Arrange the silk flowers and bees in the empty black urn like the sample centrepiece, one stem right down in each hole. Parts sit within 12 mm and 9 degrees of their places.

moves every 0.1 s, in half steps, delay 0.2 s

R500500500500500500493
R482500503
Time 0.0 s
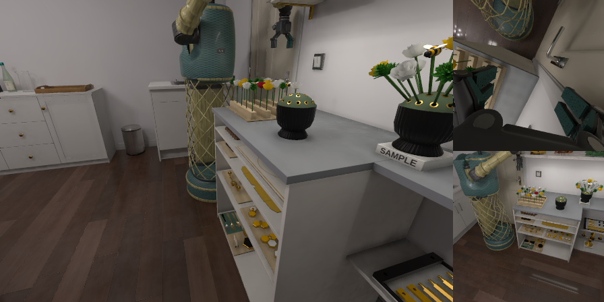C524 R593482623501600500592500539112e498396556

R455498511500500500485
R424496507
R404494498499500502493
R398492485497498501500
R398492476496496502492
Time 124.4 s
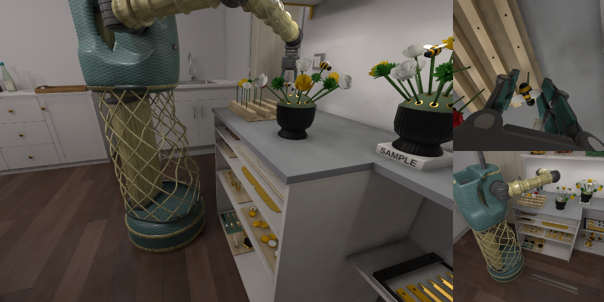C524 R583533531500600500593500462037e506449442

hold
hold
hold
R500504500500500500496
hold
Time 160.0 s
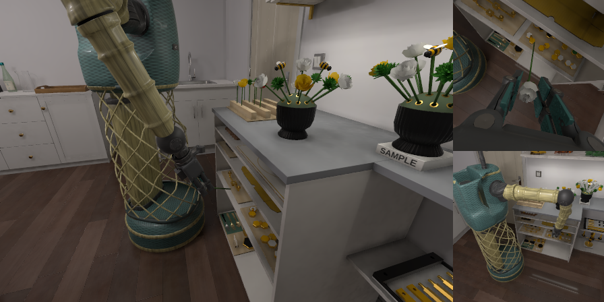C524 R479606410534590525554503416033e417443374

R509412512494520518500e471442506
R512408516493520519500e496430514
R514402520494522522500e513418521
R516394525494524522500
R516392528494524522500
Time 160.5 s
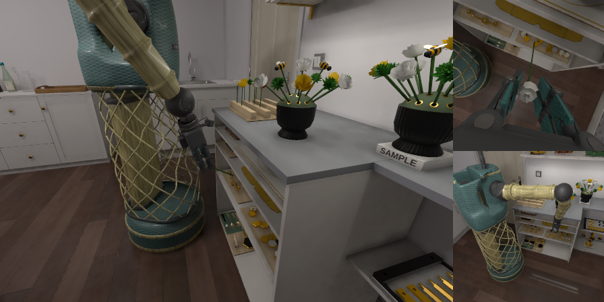C524 R481582412524596515537506407033e406428375

R520394530493524524500
R522396534493526524500
R527396537494526522500
R531398539494524522500
R533400540494524522500
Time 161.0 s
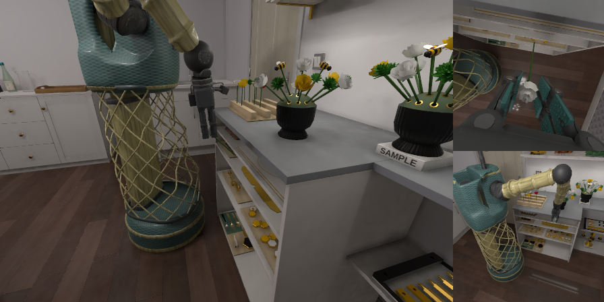C524 R487551420505600505510505401033e415398387

R536404542494524522500
R542406543494524522500
R548408544494526522500
R554412547494526522500
R559416546494524522500
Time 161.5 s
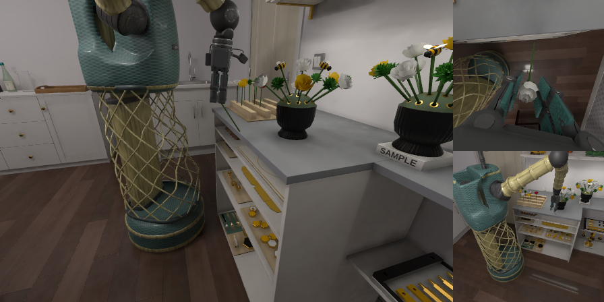C524 R497524431486599500487499401033e427381401

R566418545494524522500
R569426544494526522500
R575432546495524520500
R583438544497514512500
R588446539499506506500
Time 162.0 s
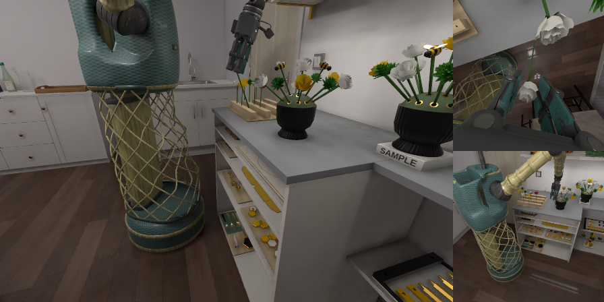C524 R514502443467594500465488407033e445373417

R595454536
R599466532
R600482523
R593492515
R572504503e553524528
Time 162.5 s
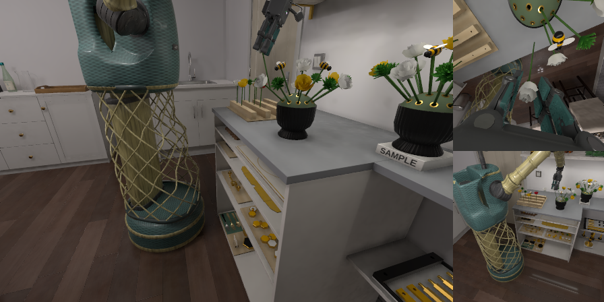C524 R536490452462593501461485409033e459373427

R549510496
R523508497
hold
hold
hold
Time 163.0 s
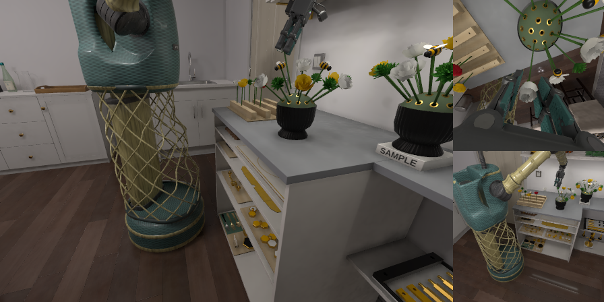C524 R553491453462593501461485409033e471379434

R497510498
R495522497
R493526496
R492526498
R498526499497502498500
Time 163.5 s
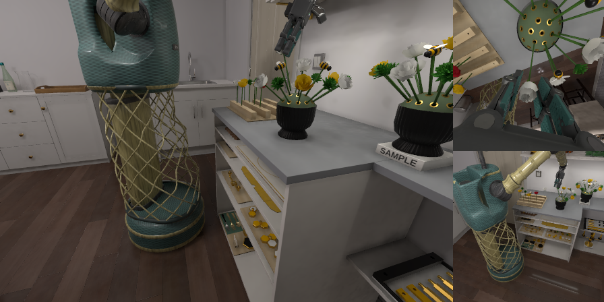C524 R552494452463593501461485409033e471380433

R504530500494502499500
R507534504492502498500
R507536504490502497500
R503526502492502498500
R502516504495502497520
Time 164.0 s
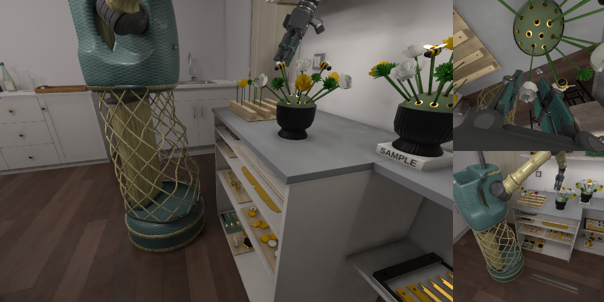C524 R553501452464593498460482410033e474382434

R500510504
R498508503
R497502501
hold
R499498502
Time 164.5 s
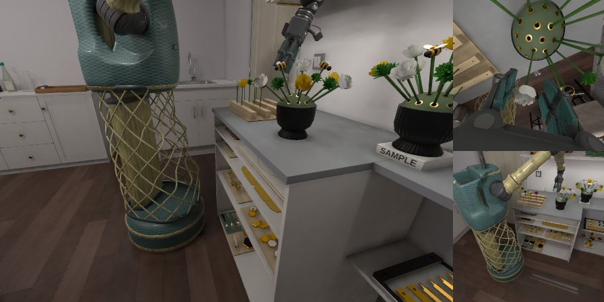C524 R553506453465594494458479411053e476383436

hold
hold
hold
hold
hold
